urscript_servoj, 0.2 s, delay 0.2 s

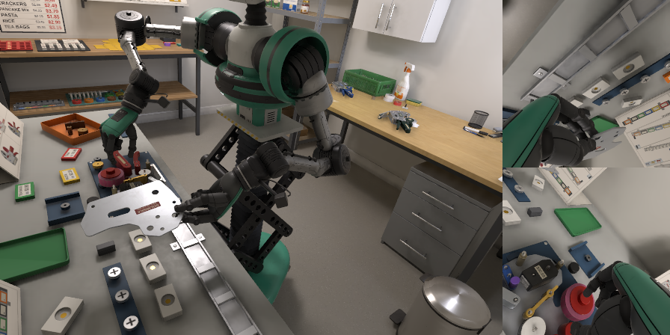R joints 97 34 -108 117 46 -62 79, 452 -1 78, 1 0 -100, 94 34 1, 24, tips 15 20 124, 15 74 126, 7 43 74, -10 41 66, -22 40 59. L joints -23 17 31 134 55 -61 165, 431 350 126, 98 -16 9, -6 19 98, 0, tips 15 -42 124, 25 -52 124, 6 -53 125, -10 -43 56, -22 -42 51. Torso joints 299. Base. Camera 632 815 537, -54 -67 -51, -81 58 10
servoj([1.6963, 0.5871, -1.8906, 2.0334, 0.8055, -1.0752, 1.3727]) # right
rq_move(191) # right
set_thumb([0.015, 0.020, 0.124]) # right
set_index([0.015, 0.074, 0.126]) # right
set_middle([0.007, 0.043, 0.074]) # right
set_ring([-0.010, 0.041, 0.066]) # right
set_little([-0.022, 0.040, 0.059]) # right
servoj([-0.4026, 0.2901, 0.5384, 2.3456, 0.9571, -1.0602, 2.8759]) # left
rq_move(255) # left
set_thumb([0.015, -0.042, 0.124]) # left
set_index([0.025, -0.052, 0.124]) # left
set_middle([0.006, -0.053, 0.125]) # left
set_ring([-0.010, -0.043, 0.056]) # left
set_little([-0.022, -0.042, 0.051]) # left
set_torso([0.299])
set_base([0.000, 0.000, 0.0000])

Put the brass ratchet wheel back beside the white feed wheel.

servoj([1.7436, 0.8159, -1.9565, 1.8967, 1.1489, -0.6854, 0.6493]) # right
rq_move(192) # right
set_thumb([0.015, 0.019, 0.124]) # right
set_middle([0.006, 0.043, 0.073]) # right
set_ring([-0.010, 0.041, 0.065]) # right
set_little([-0.021, 0.040, 0.059]) # right
servoj([-0.4022, 0.2894, 0.5394, 2.3443, 0.9603, -1.0575, 2.8738]) # left
set_thumb([0.023, -0.086, 0.095]) # left
set_index([0.019, -0.035, 0.115]) # left
set_middle([0.005, -0.031, 0.111]) # left
set_ring([-0.010, -0.044, 0.056]) # left
set_base([0.000, 0.000, -0.0001])
